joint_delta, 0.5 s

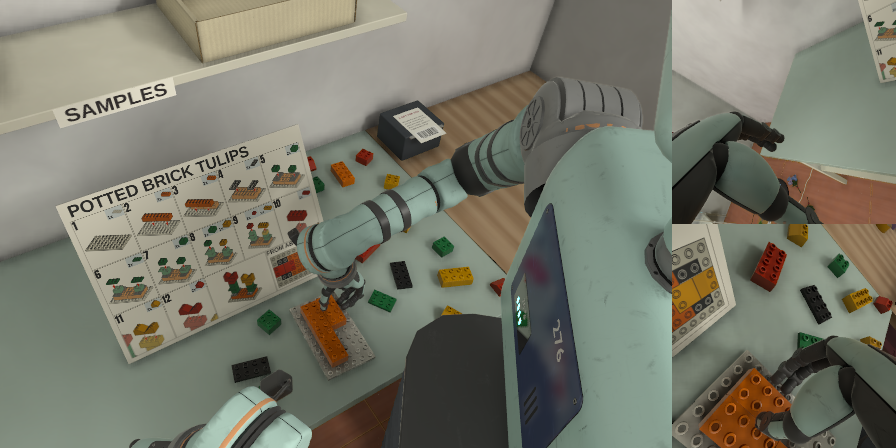R joints 7 42 -37 110 83 -128 -129, 279 -279 801, 28 21 -94, -75 -57 -35, 28, tips 13 19 104, 20 60 105, 6 60 105. L joints 40 37 -39 135 83 -142 121, 386 123 1060, 0 0 -100, -100 0 0, 81, tips 13 10 103, 18 -89 104, 3 -90 105. Torso joints 356. Base. Camera 226 253 1630, 7 -66 -75, -99 -16 4

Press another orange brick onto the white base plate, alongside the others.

R656506355409744340698487t500507500i499494500m500495500 L498500500500498501499500
